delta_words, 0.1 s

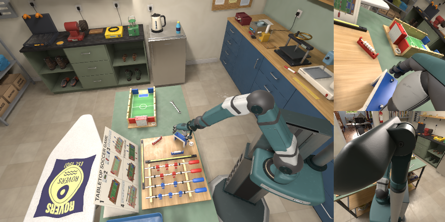R 51 966 650, -5 100 -6, -76 0 65, 96, tips 15 -12 123, 21 106 124, 4 106 125. Base. Camera 1053, -3 74 68, 100 4 0

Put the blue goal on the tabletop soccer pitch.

R down 1 tipaway 0i500501500 B500500500
